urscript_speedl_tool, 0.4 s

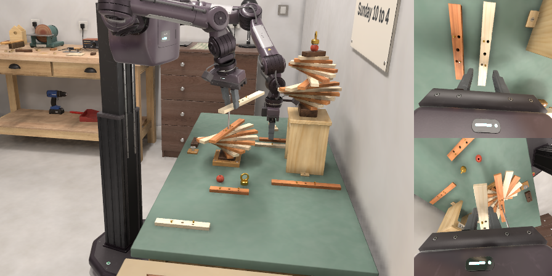R 90 370 1337, 20 95 25, -80 1 60, 23. L 274 574 1622, 0 100 0, -13 0 -99, 44. Base. Camera 627, 1 34 94, 100 -2 0

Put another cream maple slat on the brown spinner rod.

speedl(in_tool([-0.108, 0.098, -0.007, -0.31, 0.14, -1.03]), a=5) # right
rq_move(255) # right
speedl(in_tool([0.001, -0.001, 0.000, 0.00, 0.00, 0.00]), a=5) # left
rq_move(153) # left
set_base([0.000, 0.000, 0.000])
